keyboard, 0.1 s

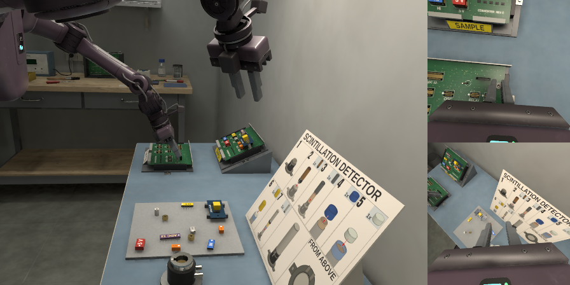R 78 129 715, 30 87 40, 80 -1 -60, 31. L -114 456 1216, 46 88 7, 13 1 -99, 10. Base. Camera 1321, 1 32 95, 100 -4 0

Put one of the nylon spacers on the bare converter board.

L> f4 x10
